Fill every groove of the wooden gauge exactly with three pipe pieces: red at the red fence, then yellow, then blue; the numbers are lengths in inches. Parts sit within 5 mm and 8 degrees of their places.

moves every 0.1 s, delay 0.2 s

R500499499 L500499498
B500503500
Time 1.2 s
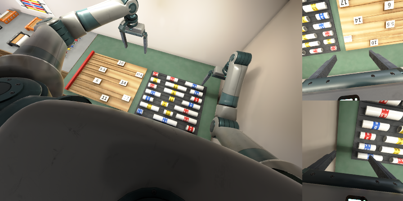C568 R604678347500600500406500535128e582637269 L473650403500600500406500535128e404582353 E520568

B499510500
L500499499 B497520500
B496530500
B495539500
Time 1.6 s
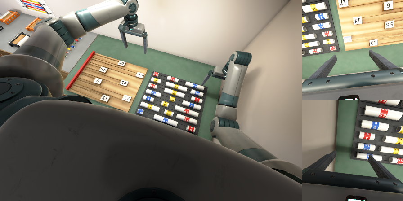C568 R603679348500600500406500535128e580637270 L472650403500600500406500535128e402582353 E520568

B494548500
B493555500
B493560500
R500499499 B492564500
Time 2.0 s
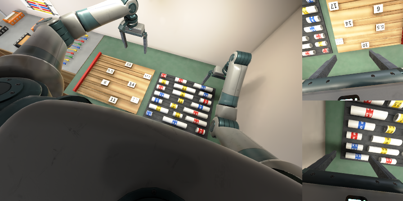C568 R603678348500600500406500535128e581637270 L472650403500600500406500534128e403582353 E520568

B492567501
B492568501
B492567500
B492565500
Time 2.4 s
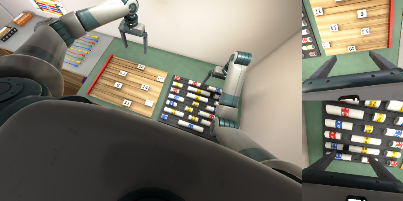C568 R604678347500600500406500535128e582637269 L473650403500600500406500535128e404582353 E520568

B492562500
B493556501
B494550500
B495542500
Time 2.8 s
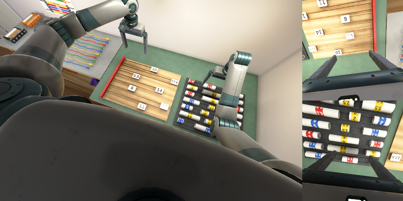C568 R604678347500600500406500535128e583637269 L473650403500600500406500535128e405582352 E520568

B495533500
B497523501
B498513500
B500506503
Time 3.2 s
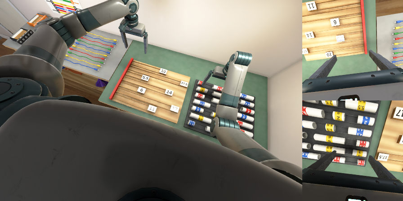C568 R605678347500600500406500535128e583637269 L474650403500600500406501534128e405582352 E520568

B500507514
B501516530
B501526545
B501533558
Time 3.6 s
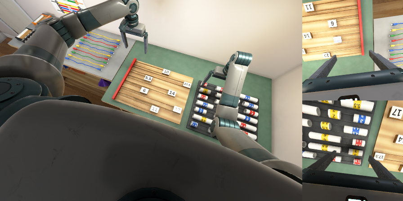C568 R603679348499600500406499535128e579637270 L472649403499600500406499535128e401582354 E520568

B501538567
B501540571
B501538569
B500534563
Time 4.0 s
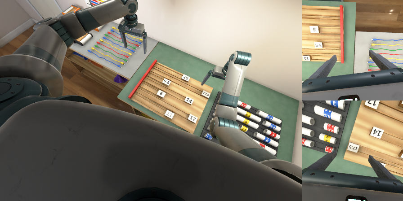C568 R604678347500600500406500535128e582637268 L472650403500600499406500534128e404582352 E520568

B500529553
B501522540
B501512524
hold
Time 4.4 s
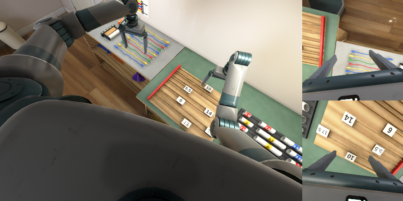C568 R605678347500600500406501535128e583637269 L473650403501600500406501534128e405582352 E520568

hold
hold
hold
hold
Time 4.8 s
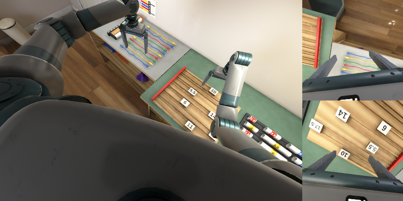C568 R604679347500600500406500535128e581637269 L473649403500600500406500535128e403582353 E520568

hold
hold
hold
hold
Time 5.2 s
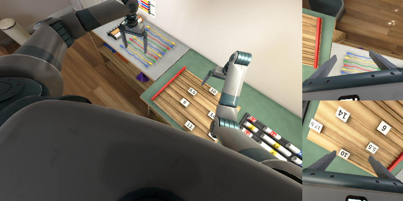C568 R604678347500600500406500535128e582637269 L473650403500600500406500535128e404582352 E520568

hold
hold
hold
E499500
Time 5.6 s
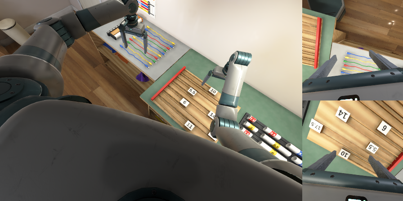C568 R604678347500600500406500535128e581637269 L473650403500600500406500535128e403582353 E520568

E484500
E455500
E423500
E400500
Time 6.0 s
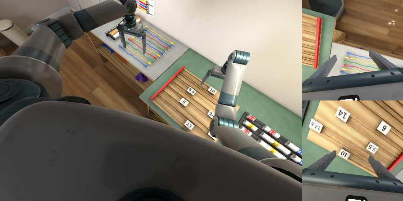C568 R597678353500600500404500529128e580637274 L463650401500600500404500529128e397582347 E517568

E396500
E412500
E444500
hold
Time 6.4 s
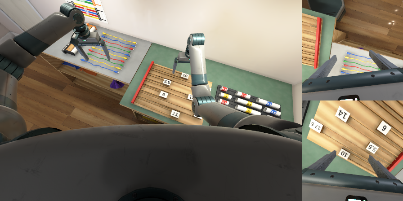C568 R542678383500600500401500489128e558637303 L400650373500600500401500488128e361582297 E494568

hold
hold
hold
hold
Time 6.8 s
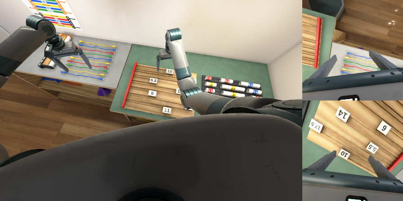C568 R527678386500600500402500479128e551637309 L387650363500600500402500479128e356582284 E488568

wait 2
L501500499
Re499501503 L501502499e502504503
Re499504504 L501505499e502507503
R501498500e509505508 L502508499e502510503
Re525504514 L501510499e502512503
Re538502519 L501512499e502515503
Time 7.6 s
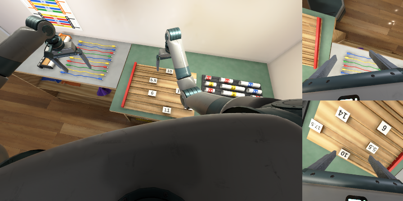C568 R527677387500600500402500479128e551637309 L387650363500600500402500479128e356582284 E488568

R502499499e542501521 L502514499e502517503
Re539500521 L502516499e502519503
Re535500521 L501518499e502520503
Re530500520 L501519499e502521503
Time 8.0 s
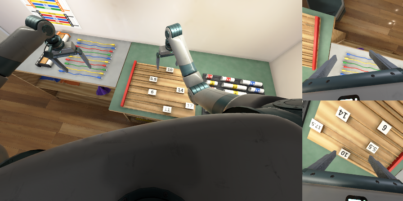C568 R527671387501600500402501479128e564633315 L387650363500600500402500479128e356582284 E488568

Re527500520 L500520499e502521503
Re523500519 L501519499e502521503
Re520500518 L501519499e502521503
Re517501516 L501518499e502520502
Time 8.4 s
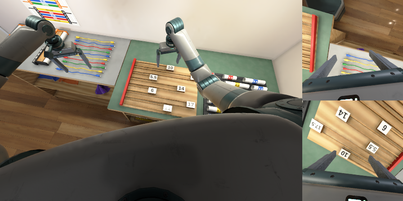C568 R527665387501600500402501479128e573627321 L387650363500600500402500479128e356582284 E488568

R501499499e514501515 L501517499e502519502
Re512501513 L501516499e502518502
Re510500512 L501514499e502516502
Re508500510 L501512499e502514502
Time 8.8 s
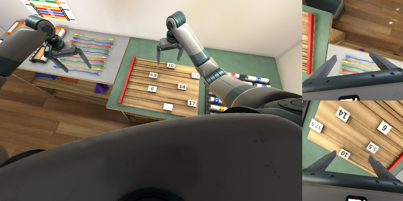C568 R527658387500600500402500479128e579621326 L387650363500600500402500479128e356582284 E488568

L501509499e502511503
L501506499e502508503
R501500499 L500503499
L500501499
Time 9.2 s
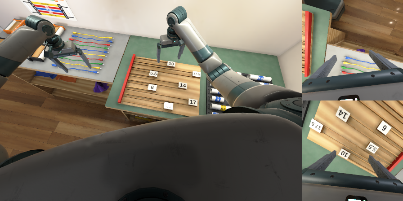C568 R527654387500600500402500479128e581618328 L387650363500600500402500479128e356582284 E488568

hold
hold
R512500498500496500460e517491502
R526500496500492500460e536484501
R546501495500487500460e560471499
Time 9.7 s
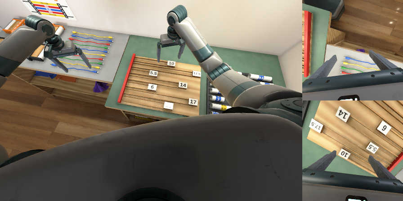C568 R527654387500600500402500479128e582617328 L387650363500600500402500479128e356582284 E488568

R561502493500483500460e574462494
R570503492500481501466e579455489
R574503491500481501500e573459482
R574503491499481501500
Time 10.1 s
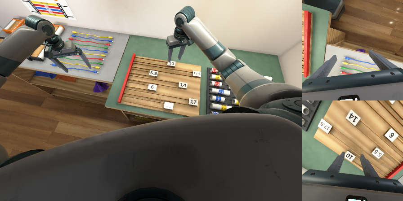C568 R542655385501600500407501464042e604606327 L387650363500600500402500479128e356582284 E488568

R573503490499480501500
R572503491499480500500
R572503491500480500500
R573504491500480500500
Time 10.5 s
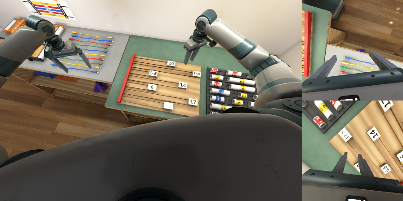C568 R566656383500600500417500444042e624596318 L387650363500600500402500479128e355582284 E488568

R573504491500480500500
R573504492500480500500
R572505492500481500500e529479472
R572505492501481500500
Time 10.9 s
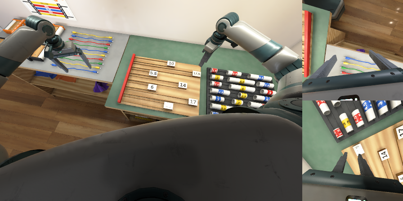C568 R590658380500600499432499427042e638587308 L387650363500600500402500479128e355582284 E488568

R572506491501480500500
R573505492501480499500
R572506491500480499500
R571507492500480499500
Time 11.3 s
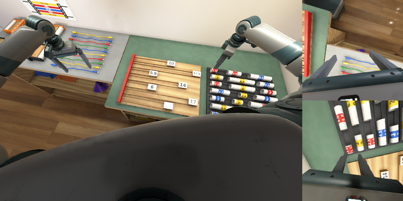C568 R614660378499600500450499413042e647579298 L387650363500600500402500479128e355582284 E488568

R568508492500481500500
R556508493501483500500
R543506494501486500500
R524503496501491499500
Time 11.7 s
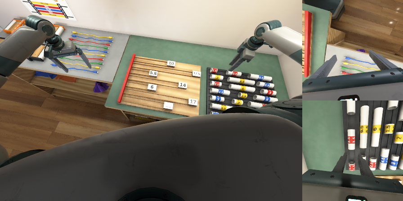C568 R637663376499600499471499404042e651574294 L387650363500600500402500479128e355582284 E488568

R511500498500495499500
hold
hold
hold
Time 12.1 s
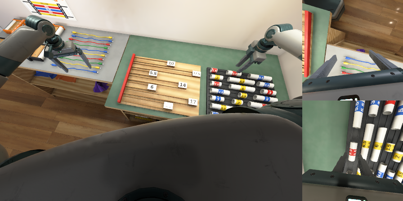C568 R646664375499600500481500402042e651573293 L387650363500600500402500479128e355582284 E488568

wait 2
R499498498
R499497498
hold
R499498498
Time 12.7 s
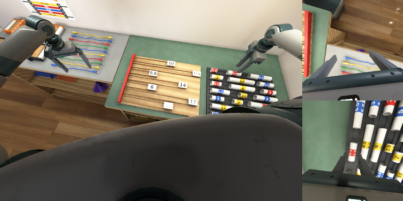C568 R646664375500600499482499402042e651573293 L387650363500600500402500479128e355582284 E488568

hold
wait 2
Re499497503
R499498499e500491505
Re500489506
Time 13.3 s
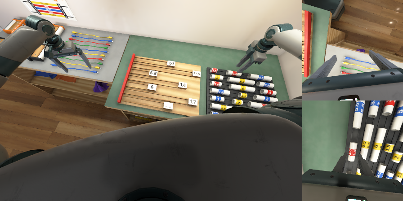C568 R646664374500600499482499402042e651573293 L387650363500600500402500479128e355582284 E488568

Re500489506
Re500488506
hold
Re499489507
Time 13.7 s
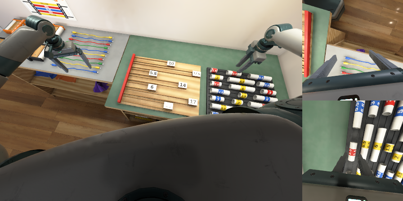C568 R646664375500600499482499402042e652568294 L387650363500600500402500479128e355582284 E488568

hold
Re499488507
hold
Re499489506
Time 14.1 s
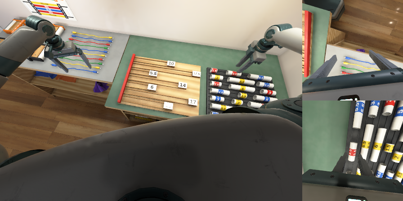C568 R646665374500600499482499402042e652565296 L387650363500600500402500479128e355582284 E488568

hold
Re498490507
hold
hold
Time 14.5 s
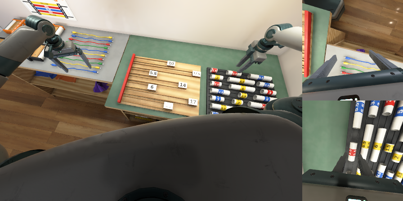C568 R646664374500600499481499402042e652562297 L387650363500600500402500479128e355582284 E488568

hold
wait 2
R500503499
R500509499
R500516500e495505508
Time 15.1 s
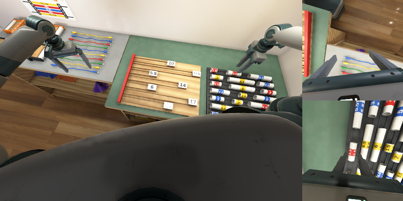C568 R646664374500600499481499402042e652560297 L387650363500600500402500479128e355582284 E488568

R500521500501501500500
R500525500
R500526499
R499522498
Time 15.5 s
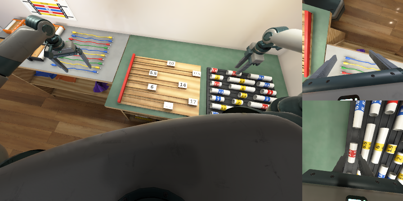C568 R646669375500600500481500402042e651562300 L387649363500600500402500479128e355582284 E488568

R499515498
R499507499
R500503499
hold
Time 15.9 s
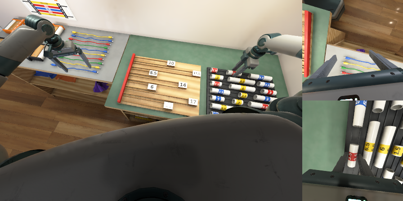C568 R646677375500600500481500402042e649565301 L387649363500600500402500479128e355582284 E488568

R499499499500500500480
hold
R499498499
hold
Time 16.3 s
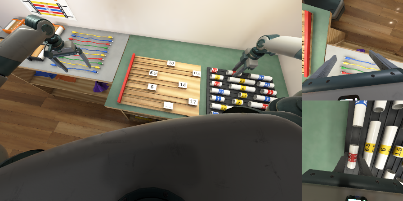C568 R646677375500600500481500402032e649565302 L387649363500600500402500479128e355582284 E488568

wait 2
R499486499
R496473499
R483460502
R467457505
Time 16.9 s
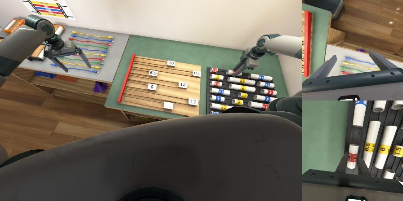C568 R646674375500600500481500402032e650564300 L387649363500600500402500479128e355582284 E488568

R449466509
R437478512
R430490513e484506527
R427496514
